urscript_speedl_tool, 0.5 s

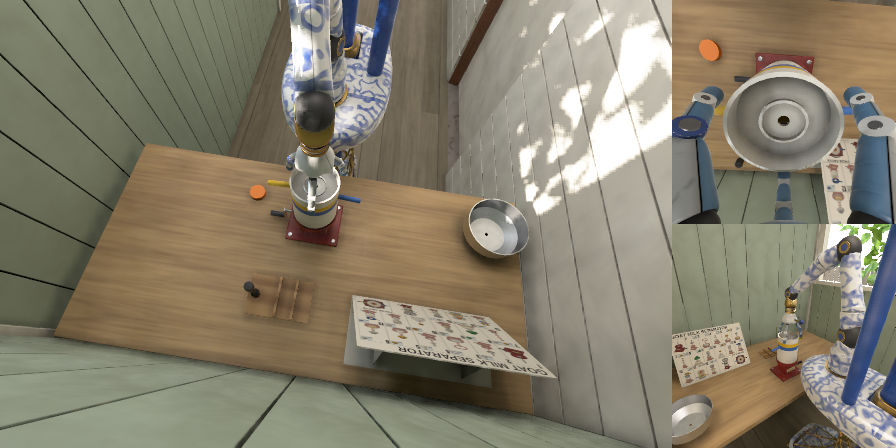R -11 678 397, 0 100 0, 82 0 -57, 142, tips 0 -80 147, 69 40 147, -70 40 147. Base. Camera 942, 6 92 39, 100 -6 0

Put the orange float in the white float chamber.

speedl(in_tool([0.001, -0.001, -0.065, 0.00, 0.00, 0.00]), a=5)
rq_move(0)
set_thumb([0.000, 0.000, 0.000])
set_index([0.000, 0.000, 0.000])
set_middle([0.000, 0.000, 0.000])
set_base([0.000, 0.000, 0.000])
